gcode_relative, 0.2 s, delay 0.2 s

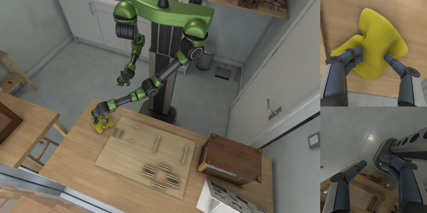R 111 -296 835, -33 -13 -93, -56 83 9, 31, tips 0 -25 145, 12 24 146, -12 24 147. L 530 -279 845, 1 1 -100, 15 -99 0, 47, tips 0 33 146, 12 -32 147, -12 -32 147. Base. Camera 979 303 2038, -53 -14 -83, -35 94 6

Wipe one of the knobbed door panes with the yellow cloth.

T2 G91 G1 X0.0 Y0.0 Z0.0 A0.0 B0.0 C0.0 S33.8
T2 M100 (thumb) 0.0 -2.6 0.0
T2 M100 (index) 0.0 2.8 0.0
T2 M100 (middle) 0.0 2.3 0.1
